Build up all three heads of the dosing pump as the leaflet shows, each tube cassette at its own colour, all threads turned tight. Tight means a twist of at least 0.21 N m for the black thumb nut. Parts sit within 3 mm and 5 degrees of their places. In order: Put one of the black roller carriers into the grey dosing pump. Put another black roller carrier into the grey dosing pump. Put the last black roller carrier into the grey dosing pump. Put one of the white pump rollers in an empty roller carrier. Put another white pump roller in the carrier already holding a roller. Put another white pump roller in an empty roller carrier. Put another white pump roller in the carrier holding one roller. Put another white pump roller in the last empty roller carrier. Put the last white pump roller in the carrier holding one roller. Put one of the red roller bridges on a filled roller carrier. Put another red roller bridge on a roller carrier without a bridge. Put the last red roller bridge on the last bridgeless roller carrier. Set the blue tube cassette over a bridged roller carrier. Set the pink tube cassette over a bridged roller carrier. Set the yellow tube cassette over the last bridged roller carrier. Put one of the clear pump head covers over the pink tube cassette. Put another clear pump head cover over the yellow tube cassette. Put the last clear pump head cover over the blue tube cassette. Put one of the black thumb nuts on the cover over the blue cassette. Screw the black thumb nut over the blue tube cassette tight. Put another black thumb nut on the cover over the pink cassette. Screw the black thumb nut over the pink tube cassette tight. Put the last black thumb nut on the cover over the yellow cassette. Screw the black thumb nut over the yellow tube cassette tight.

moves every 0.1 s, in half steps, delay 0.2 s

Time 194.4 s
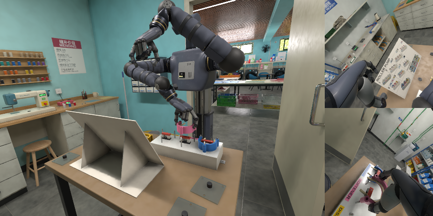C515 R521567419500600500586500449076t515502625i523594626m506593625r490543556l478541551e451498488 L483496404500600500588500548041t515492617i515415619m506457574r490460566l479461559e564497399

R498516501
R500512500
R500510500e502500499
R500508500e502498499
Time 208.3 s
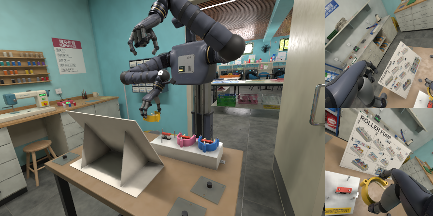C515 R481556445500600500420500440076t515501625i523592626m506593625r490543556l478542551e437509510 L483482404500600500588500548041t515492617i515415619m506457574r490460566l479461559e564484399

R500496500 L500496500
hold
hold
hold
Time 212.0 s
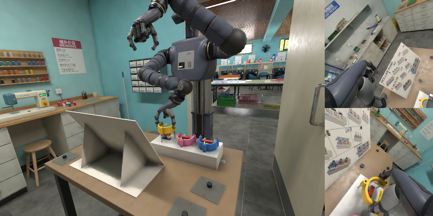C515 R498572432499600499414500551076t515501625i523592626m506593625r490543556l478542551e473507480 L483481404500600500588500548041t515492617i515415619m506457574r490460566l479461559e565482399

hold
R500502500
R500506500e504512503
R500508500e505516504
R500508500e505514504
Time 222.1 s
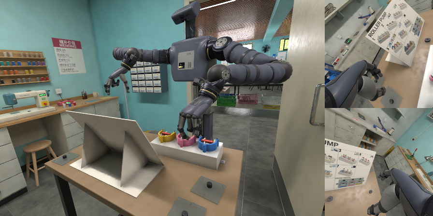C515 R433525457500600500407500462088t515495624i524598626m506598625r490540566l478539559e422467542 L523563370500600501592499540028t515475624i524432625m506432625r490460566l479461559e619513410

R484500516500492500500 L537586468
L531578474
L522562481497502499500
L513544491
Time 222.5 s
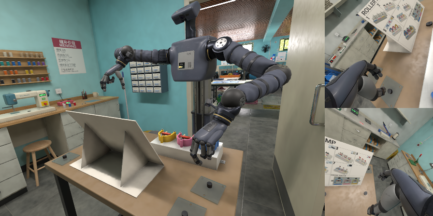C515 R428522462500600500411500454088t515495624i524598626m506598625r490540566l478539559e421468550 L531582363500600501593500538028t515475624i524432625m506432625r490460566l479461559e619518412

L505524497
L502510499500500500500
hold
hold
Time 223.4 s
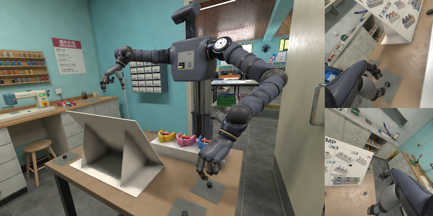C515 R428522462500600500411500454088t515495624i524598626m506598625r490540566l478539559e421468549 L533592360500600500593500537028t515475624i524432625m506432625r490460566l479461559e617521413

L501538502
L501530502
L500520500
hold
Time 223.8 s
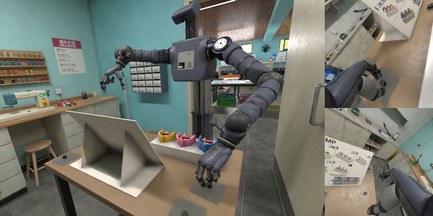C515 R428523462500600500411500454088t515495624i524598626m506598625r490540566l478539559e421468549 L533599361501600500593500538028t515475624i524432625m506432625r490460566l479461559e614525415

L500502500
hold
Lt500494500i500505500m500505500
hold
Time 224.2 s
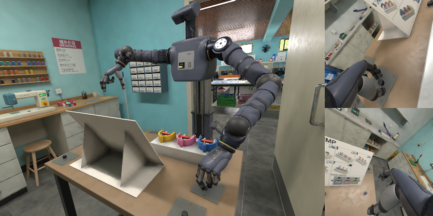C515 R428522462500600500411500454088t515495624i524598626m506598625r490540566l478539559e421468549 L533601361500600500593500538028t515475624i524432625m506432625r490460566l479461559e614525415

Lm500505500
Lt500494500i500505500m500505500
Lt500494500i500505500m500505500
Lt500494500i500505500m500505500
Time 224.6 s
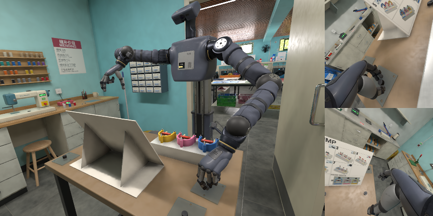C515 R428522462500600500411500454088t515495624i524598626m506598625r490540566l478539559e421468549 L533601361501600500593500538018t515471625i524437625m506438625r490460566l479461559e614525415

Lt500493499i500505500m500505500
Lt500497499i500505500m500501500
Lt500494498i500502499m500502499
Lt501488496i499503498m500504497r500500499l500500499
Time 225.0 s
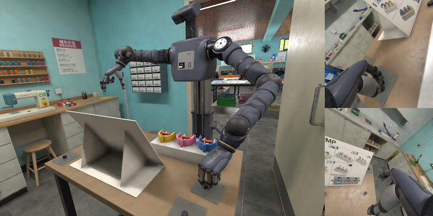C515 R428522462500600500411500454088t515495624i524598626m506598625r490540566l478539559e421468549 L533601361500600500593500538012t515468625i524442626m506441626r490460566l479461559e614525415

Lt502482495i499505498m499506497r500500497l500500497
Lt502482495i498506498m499507497l501500497
L500496500r500500497
L500486500t501485495i498507497r500500497l501499498
L498464501i499508497l500500498
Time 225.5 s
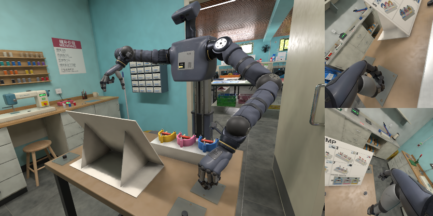C515 R428522462500600500411500454088t515495624i524598626m506598625r490540566l478539559e421468549 L533601361501600500593500538009t515466625i523441626m506441625r490460563l479460556e614525415

L496442502500498500500r500500497l500500498e521468489
R501498502 L490422510500496500500r500500497l500500498
L481410524500496500500
L466412541500496500500r500499498l500499498
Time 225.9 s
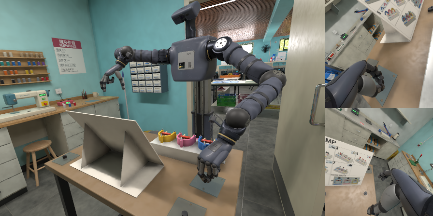C515 R428522462500600500411500454088t515495624i524598626m506598625r490540566l478539559e421468549 L532587363501600500592500539009t515466625i524442625m506441625r490460559l479460554e618520413

L452430558500494500500
L444452576
L441470589503496501500r499499499l500499499
L451480598503494501500
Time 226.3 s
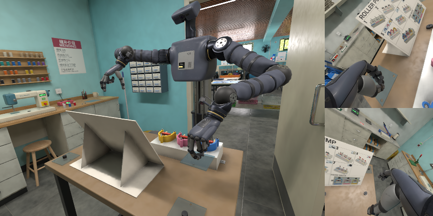C515 R428522462500600500411500454088t515495624i524598626m506598625r490540566l478539559e421468549 L523574374501600499591500542009t515465625i524442625m506441625r491459558l479459552e619517412

L468484604500494500500
L490484608500496500500r500499499
L507482610500496500500
L519486601500496500500
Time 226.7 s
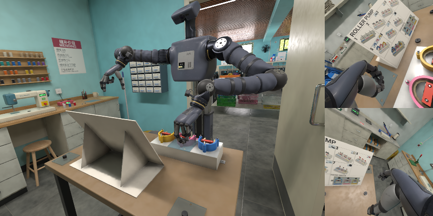C515 R428522462500600500411500454088t515495624i524598626m506598625r490540566l478539559e421468549 L516570396500600500589500545009t515465625i524442625m506441625r490459557l478458551e618521414

L521492589502496499500
L518500570502496499500
L512510548
L507512526
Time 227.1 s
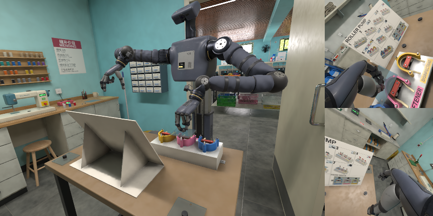C515 R428522462500600500411500454088t515495624i524598626m506598625r490540566l478539559e421468549 L520568415500600500587500549009t515465625i524442625m506441625r490458556l478458551e622524418

L503506510
hold
hold
L501508502
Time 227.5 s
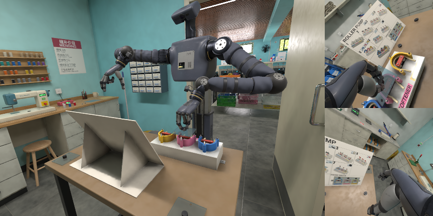C515 R428522462500600500411500454088t515495624i524598626m506598625r490540566l478539559e421468549 L521570418500600500587500549009t515465625i524442625m506441625r490458556l478458551e622525419

L501514502
L501516502
L500514500
L501514502
L501514502
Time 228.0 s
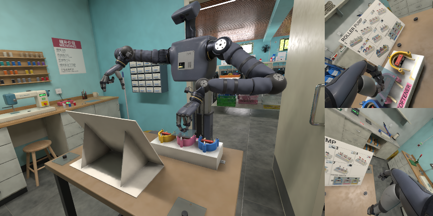C515 R428522462500600500411500454088t515495624i524598626m506598625r490540566l478539559e421468549 L521573418501600500587500549009t515465625i524442625m506441625r490458556l478458551e623526420

hold
L500502500
hold
hold
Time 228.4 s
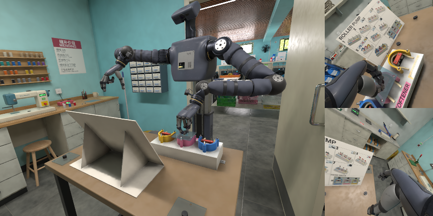C515 R428522462500600500411500454088t515495624i524598626m506598625r490540566l478539559e421468549 L521575419501600500587499548009t515465625i524442625m506441625r490458556l478458551e623527421

L499504498
L499508498
L500508500
L500506500
hold
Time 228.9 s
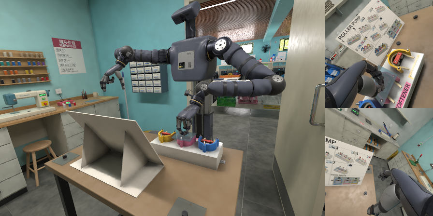C515 R428522462500600500411500454088t515495624i524598626m506598625r490540566l478539559e421468549 L521577418501600500587499549009t515465625i524442625m506441625r490458556l478458551e623527421

L498502501
L499502503
L501502502
L503500501
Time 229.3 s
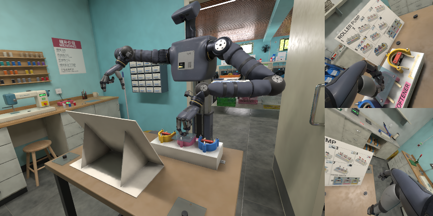C515 R428522462500600500411500454088t515495624i524598626m506598625r490540566l478539559e421468549 L521577418501600500587499549009t515466625i524442625m506441625r490458556l478458551e623528421

L502500499
L502502499
L500504500t501486496i498509497r500499499
hold
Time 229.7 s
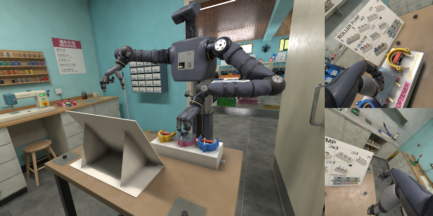C515 R428522462500600500411500454088t515495624i524598626m506598625r490540566l478539559e421468549 L521577418500600500587500549009t515466625i524442625m506441625r490458556l478458551e623527421

hold
Lt501489497i499506498m500506498
Lt500496499i500502499m500502499
Lt500501500i500499500m500499500
Lt500502500i500498500m500498500
Lt500503500i500497500m500497500
Lt500504500i500496500m500496500
Lt500508500i500493500m500493500r500502504l501502502
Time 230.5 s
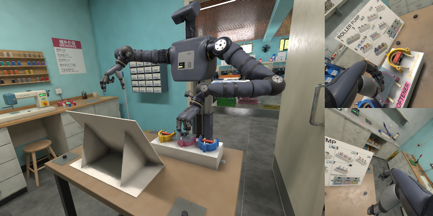C515 R428522462500600500411500454088t515495624i524598626m506598625r490540566l478539559e421468549 L521577418500600500587500549014t514468625i524439625m506439625r490457556l478458551e623528421

Lm500495500r500501503l501503503
Lt501508500r500502507l500502506
Lm501499500r500501504l500501504
hold
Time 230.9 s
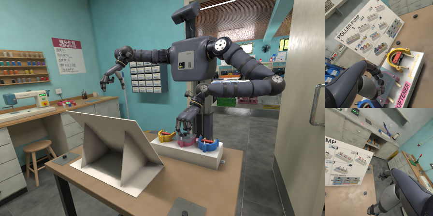C515 R428522462500600500411500454088t515495624i524598626m506598625r490540566l478539559e421468549 L521577418500600500587500549025t515474624i524434625m506433625r490459560l479461554e623528421

L500500500i499500500r500500502l501500502
L500494500t500502500i499498500m500498500r500500502
L500482500t500501500r500500502
L499466498500496500500t500498500r500500502l500500502
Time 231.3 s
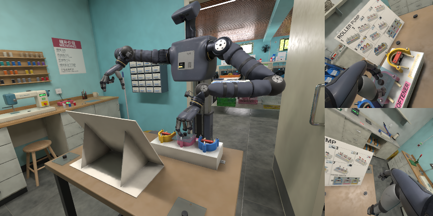C515 R428522462500600500411500454088t515495624i524598626m506598625r490540566l478539559e421468549 L521577418501600500587499549030t515477624i523432625m506432625r490460564l479461558e623528421

L498446496500486500500r500500502e492490486
L497428495500480500500l500500501
L494412489500474500500
L488404482500470500500
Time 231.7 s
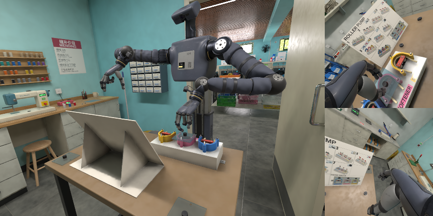C515 R428522462500600500411500454088t515495624i524598626m506598625r490540566l478539559e421468549 L521566418500600500583500556029t515475624i523431625m506431625r490460566l479461560e621526419

L480406468500468500500
L474414453501468497500
L464434433501468497500
L456458419500468500500
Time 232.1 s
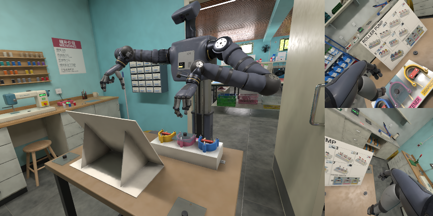C515 R428522462500600500411500454088t515495624i524598626m506598625r490540566l478539559e421468549 L517547411500600500568500573029t515475624i523431625m506431625r490460566l479461560e609526413

L454480411500468500500
L456494408498468501500e442490486
L462502402498468501500e449486487
L470504398498468501500
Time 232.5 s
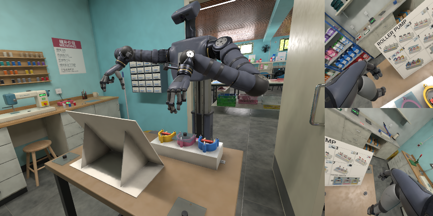C515 R428522462500600500411500454088t515495624i524598626m506598625r490540566l478539559e421468549 L508541393500600501549499587029t515475624i523431625m506431625r490460566l479461560e594524409

L480504397497468499500
L488506395497468499500
L497506394498468501500
L506506394498468501500
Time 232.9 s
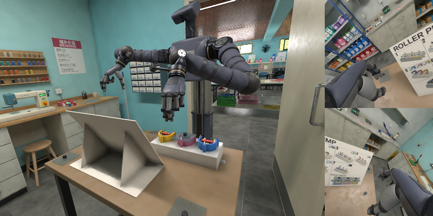C515 R428522462500600500411500454088t515495624i524598626m506598625r490540566l478539559e421468549 L503542368501600501524499597029t515475624i523431625m506431625r490460566l479461560e584521407

L515510394498468501500
L519516396497468499500
L518532404496468500500
L516548416496470500500
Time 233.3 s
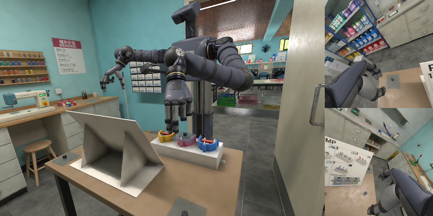C515 R428522462500600500411500454088t515495624i524598626m506598625r490540566l478539559e421468549 L505544348500600502503498600029t515475624i523431625m506431625r490460566l479461560e576516406

L512562439498472501500
L508564461498476501500
L506554481497482499500
L503538494497488499500
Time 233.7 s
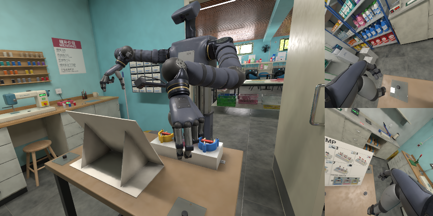C515 R428522462500600500411500454088t515495624i524598626m506598625r490540566l478539559e421468549 L507555335500600502482498598029t515475624i523431625m506431625r490460566l479461560e568515407

L502520499
hold
hold
hold
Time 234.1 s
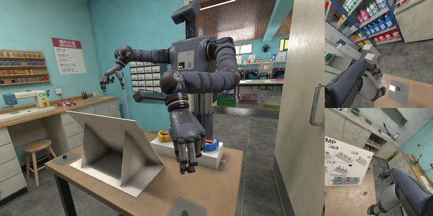C515 R428522462500600500411500454088t515495624i524598626m506598625r490540566l478539559e421468549 L508560334500600501477499597029t515475624i523431625m506431625r490460566l479461560e566516408

R500504500 L500504500
R500514500e499512498 L500514500e505510497
R500528500e499528498 L501530502e504526495
R500542500e499542498 L502542499e502540499
R500550500e499548498 L499552498e499544503
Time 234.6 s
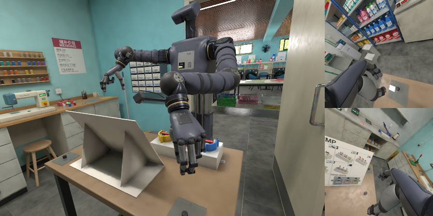C515 R428526462500600500411500454088t515495624i524598626m506598625r490540566l478539559e421471549 L508564334500600501477500597029t515475624i523431625m506431625r490460566l479461560e567519407

R500550500e499546498 L498552501e498544501
R500544500e499542498 L498544501e500544500
R500542500e499542498 L500540500e500544500
R501544502e500544500 L501542502e500544500
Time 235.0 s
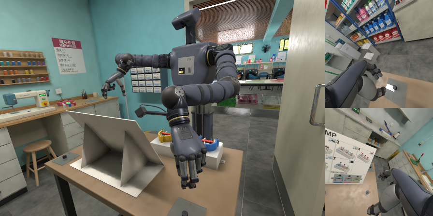C515 R428536462500600500411500454088t515495624i524598626m506598625r490540566l478539559e421481549 L508575334500600501477499597029t515475624i523431625m506431625r490460566l479461560e566528408

R501542502e500542500 L501542502e500542500
R500540500e500540500 L500540500e500540500
R500540500e499540498 L500538500e500540500
R500538500e499540498 L500538500e500540500
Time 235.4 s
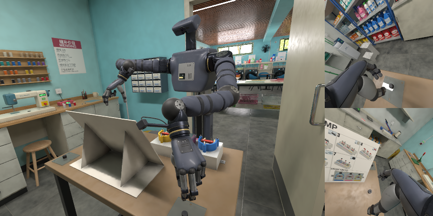C515 R428545462500600500411500454088t515495624i524598626m506598625r490540566l478539559e421490549 L508584334500600501477499597029t515475624i523431625m506431625r490460566l479461560e566537408

R500532500e500538500 L500534500e502538499
R500522500e500530500 L500522500e503532496
hold
hold
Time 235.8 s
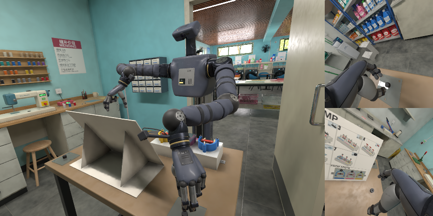C515 R428552462500600500411500454088t515495624i524598626m506598625r490540566l478539559e421498549 L508590334500600501477499597029t515475624i523431625m506431625r490460566l479461560e567545407

hold
hold
L500502500
L500508500
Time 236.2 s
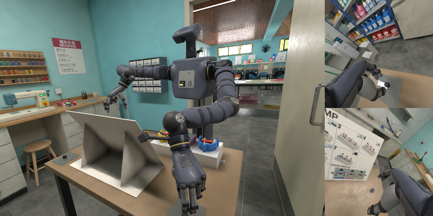C515 R428552462500600500411500454088t515495624i524598626m506598625r490540566l478539559e421498549 L508590334500600501477499597029t515475624i523431625m506431625r490460566l479461560e567545407

L502524499
L502538499
L502542499
L500538500
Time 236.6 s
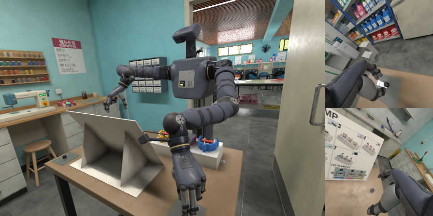C515 R428552462500600500411500454088t515495624i524598626m506598625r490540566l478539559e421498549 L508595334500600501477499597029t515475624i523431625m506431625r490460566l479461560e566547408

L500528500
L501518502
hold
Li501500500
